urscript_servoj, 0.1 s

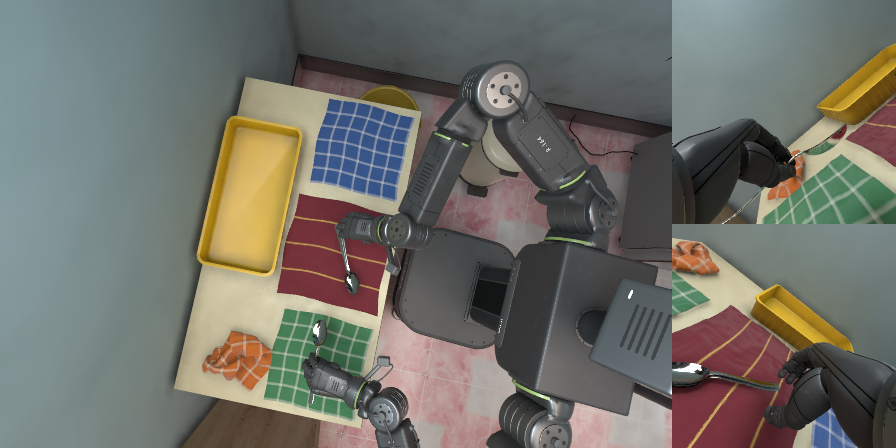R joints 114 32 -117 122 -119 65 -79, 482 -55 86, -2 9 -100, 100 0 -2, 38, tips 13 14 104, 18 64 105, 3 65 105, -10 65 103, -23 67 92. L joints 100 76 -109 137 19 -57 87, 504 240 121, 47 -7 -88, -88 0 -47, 0, tips 13 -35 104, 18 -44 105, 3 -43 105, -10 -38 102, -23 -40 92. Torso joints 587. Base. Camera 517 -6 995, 2 -7 -100, -97 -26 0
servoj([1.9870, 0.5630, -2.0377, 2.1308, -2.0692, 1.1273, -1.3724]) # right
rq_move(136) # right
set_thumb([0.013, 0.014, 0.104]) # right
set_index([0.018, 0.064, 0.105]) # right
set_middle([0.003, 0.065, 0.105]) # right
set_ring([-0.010, 0.065, 0.103]) # right
set_little([-0.023, 0.067, 0.092]) # right
servoj([1.7511, 1.3314, -1.9066, 2.3960, 0.3383, -0.9979, 1.5204]) # left
rq_move(255) # left
set_thumb([0.013, -0.035, 0.104]) # left
set_index([0.018, -0.044, 0.105]) # left
set_middle([0.003, -0.043, 0.105]) # left
set_ring([-0.010, -0.038, 0.102]) # left
set_little([-0.023, -0.040, 0.092]) # left
set_torso([0.587])
set_base([0.000, 0.000, 0.0000])

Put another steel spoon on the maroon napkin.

servoj([1.9236, 0.4513, -1.9952, 2.0156, -2.0339, 1.0969, -1.3524]) # right
rq_move(135) # right
set_ring([-0.010, 0.065, 0.102]) # right
servoj([1.7514, 1.3323, -1.9064, 2.3960, 0.3390, -0.9963, 1.5201]) # left
set_thumb([0.013, -0.039, 0.103]) # left
set_index([0.017, -0.041, 0.105]) # left
set_middle([0.003, -0.043, 0.104]) # left
set_base([0.000, 0.000, 0.0001])
